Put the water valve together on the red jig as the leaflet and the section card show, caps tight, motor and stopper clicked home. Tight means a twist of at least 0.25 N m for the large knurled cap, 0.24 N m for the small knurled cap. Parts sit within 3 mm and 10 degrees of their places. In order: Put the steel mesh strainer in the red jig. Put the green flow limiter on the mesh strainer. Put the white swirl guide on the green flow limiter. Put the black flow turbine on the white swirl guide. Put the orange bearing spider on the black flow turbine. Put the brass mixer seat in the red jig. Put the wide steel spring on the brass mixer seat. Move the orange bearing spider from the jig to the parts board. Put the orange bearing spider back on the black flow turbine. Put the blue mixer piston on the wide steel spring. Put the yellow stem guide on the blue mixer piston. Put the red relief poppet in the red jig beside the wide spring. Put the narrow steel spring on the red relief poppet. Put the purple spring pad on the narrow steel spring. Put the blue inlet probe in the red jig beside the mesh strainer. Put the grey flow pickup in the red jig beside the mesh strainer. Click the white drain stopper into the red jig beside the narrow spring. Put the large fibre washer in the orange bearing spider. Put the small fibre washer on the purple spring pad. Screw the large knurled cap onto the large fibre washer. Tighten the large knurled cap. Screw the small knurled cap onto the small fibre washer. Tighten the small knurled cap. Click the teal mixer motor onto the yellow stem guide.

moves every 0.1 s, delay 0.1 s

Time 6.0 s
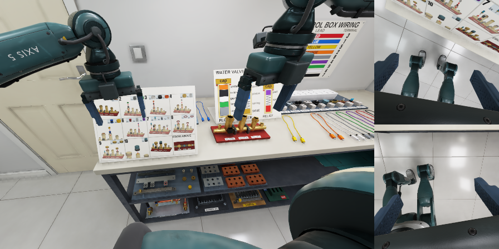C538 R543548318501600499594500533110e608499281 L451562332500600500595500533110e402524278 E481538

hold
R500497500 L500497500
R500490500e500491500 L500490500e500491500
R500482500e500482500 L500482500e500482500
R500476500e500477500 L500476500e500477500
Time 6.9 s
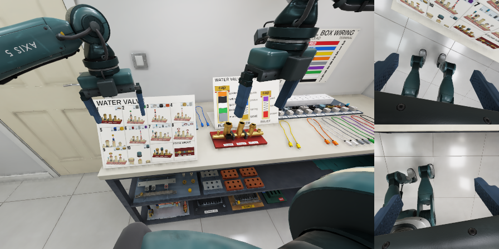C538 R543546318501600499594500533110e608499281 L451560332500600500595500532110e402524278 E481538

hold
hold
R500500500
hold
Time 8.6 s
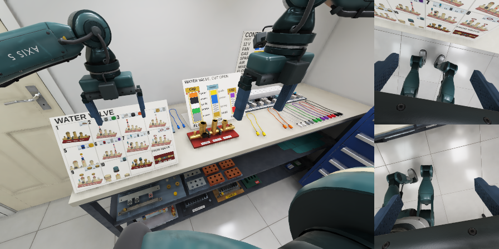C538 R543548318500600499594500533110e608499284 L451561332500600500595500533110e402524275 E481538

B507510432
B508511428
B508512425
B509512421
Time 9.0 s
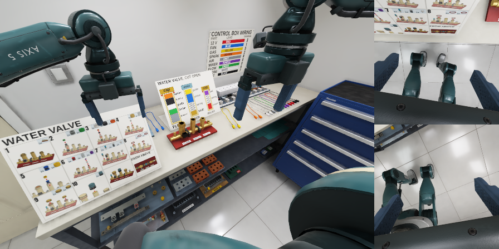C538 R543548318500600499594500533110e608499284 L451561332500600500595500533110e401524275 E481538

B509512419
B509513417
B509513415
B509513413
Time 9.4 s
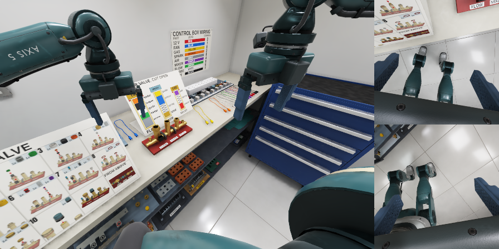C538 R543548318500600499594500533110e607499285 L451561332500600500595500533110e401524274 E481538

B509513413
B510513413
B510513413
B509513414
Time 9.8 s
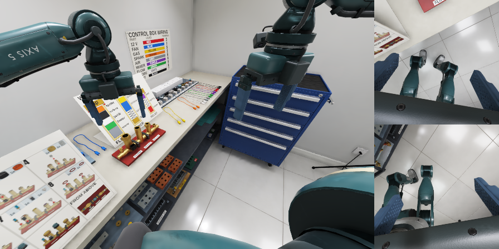C538 R543548318500600500594500533110e607499285 L451561332500600500595500533110e401524274 E481538

B509513414
B509513416
B509513418
B509512421
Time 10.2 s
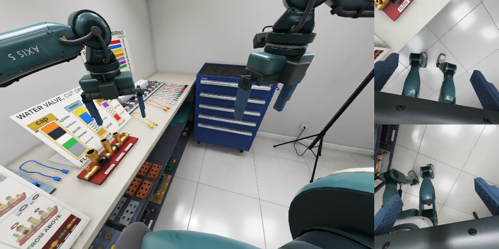C538 R543548318500600499594500533110e607499284 L451561332500600500595500533110e401524275 E481538

B508512424
B508511427
B507511430
B507510434
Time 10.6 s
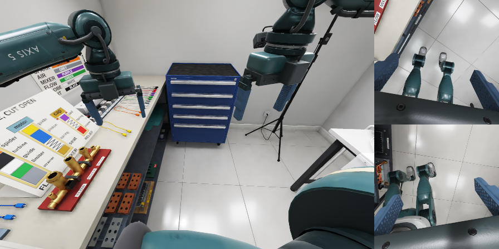C538 R543548318500600500594500533110e608499284 L451561332500600500595500533110e401524275 E481538

B507509439
B506508444
B505508448
B505507453
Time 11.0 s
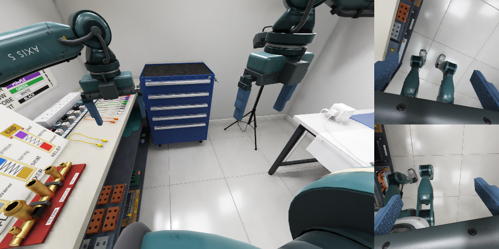C538 R543548318500600499594500533110e608499283 L451561332500600500595500533110e402524276 E481538

B504507460
B503506466
B503505472
B503503477
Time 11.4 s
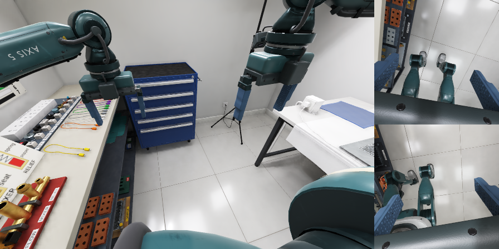C538 R543548318500600499594500533110e608499282 L451561332500600500595500533110e402524277 E481538

B502502484
B501501490
hold
hold
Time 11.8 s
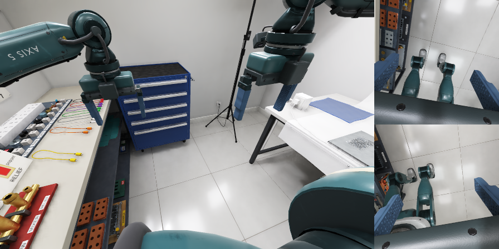C538 R543548318500600499594500533110e608499282 L451561332500600500595500533110e402524278 E481538

hold
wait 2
E507500
E526500
E555500
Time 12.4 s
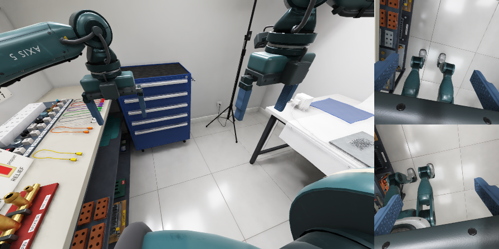C538 R544548317501600499595500532110e609499280 L453561333500600500595500531110e403524279 E482538

E587500
E616500
E639501
E655501
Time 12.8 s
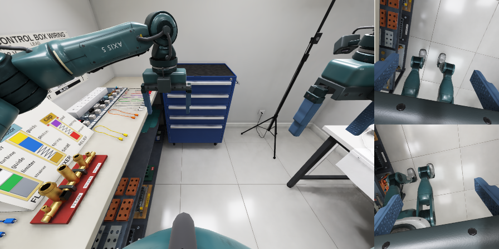C538 R573548295500600499600500495110e620499237 L493561343500600500600500495110e427524311 E503538

E663501
E662500
E652500
E634500
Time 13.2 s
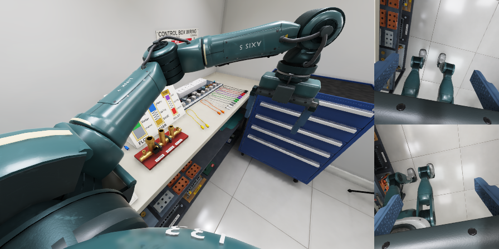C538 R599548234500600499574500433110e598498159 L567561321500600500574500433110e495524338 E542538

E609500
E579500
hold
hold
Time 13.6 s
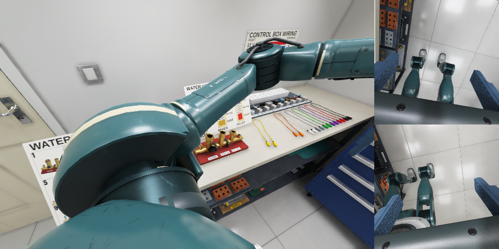C538 R590548190499600499537500407110e557498123 L601561282500600500537500407110e544524329 E568538

hold
hold
hold
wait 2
L492498511500495500500e490491510
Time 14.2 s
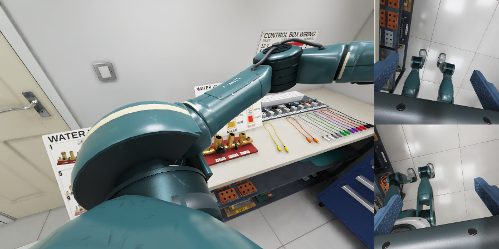C538 R589548186499600499533500406110e552498120 L603561277500600500532500405110e548524327 E571538

L484497522500489500500e480488521
L477497530500484500500
L473499531500482500500
L470501531500481500500
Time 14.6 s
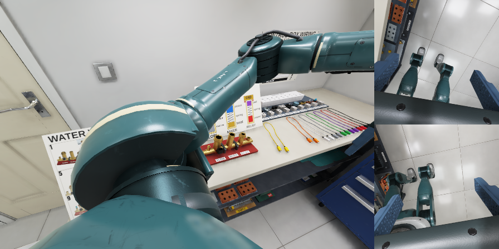C538 R589548186499600499533500406110e552499120 L596560287501600500548500412110e542521334 E571538

L468503531500481501500
L467504530500480501500
L467505528500480500500
L466505527500481500500
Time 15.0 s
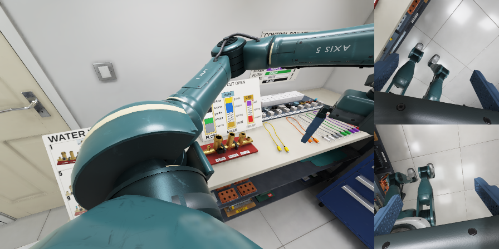C538 R589548186499600500533500406110e552499120 L582562300501600500571500430110e528522347 E571538

L465506526500481501500
L465507526500481501500e460505518
L465508526500480501500
L465508525500480500500
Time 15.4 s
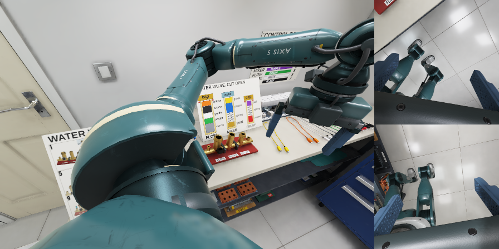C538 R589548186499600500533500406110e552498120 L567564311501600500588500453110e512525356 E571538

L465509525500481500500
L466509525500481501500
L466509525500480501500
L466510525500480501500
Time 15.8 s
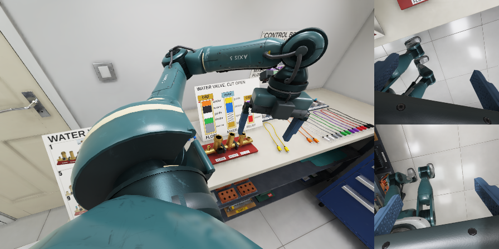C538 R589547186499600500533500406110e552498120 L553568322500600500598500480110e493531361 E571538

L466510526500481500500
L467510526500481500500
L468510527500481500500
L469511528500481501500
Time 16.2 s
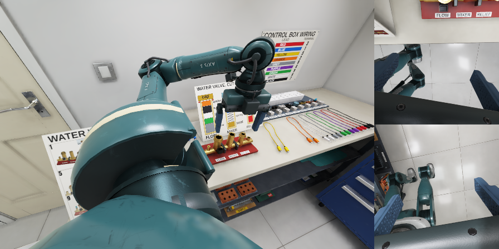C538 R589547186499600500533500406110e552498120 L538572333501600500600499509110e473538361 E571538

L470511529500480501500
L473510529500481500500
L476510529500482500500
L481508525500486501500
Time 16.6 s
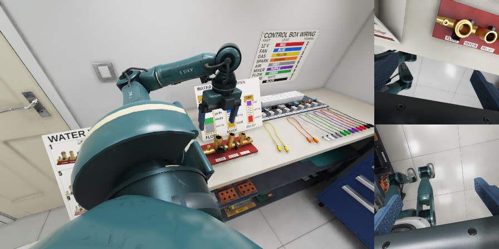C538 R589547186499600500533500406110e552498120 L526577346501600499593500537110e456545357 E571538

L487506520501490501500
L493504511501495500500
hold
L500500500
